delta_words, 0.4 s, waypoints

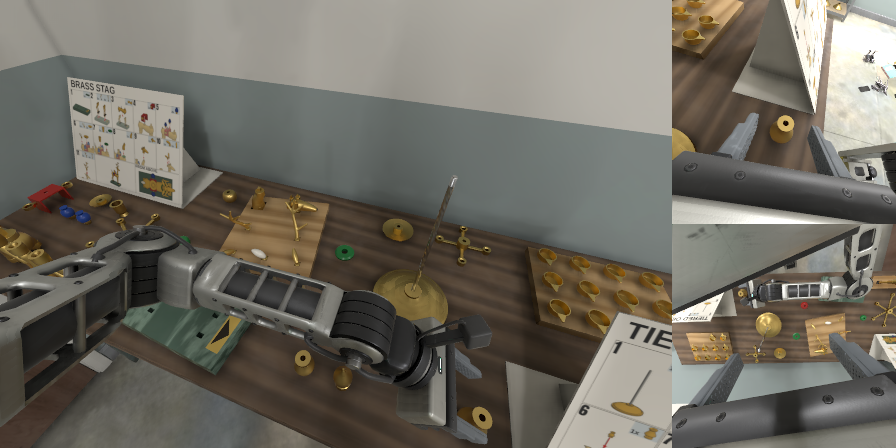R 15 -61 192, 0 100 0, -99 0 14, 110. L 181 426 92, 73 66 -19, -26 0 -97, 64. Base. Head 8 45. Camera 533, 0 71 71, 100 0 0

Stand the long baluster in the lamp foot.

R right 0 L right 23 down 79 near 12 cw 2 B500500500
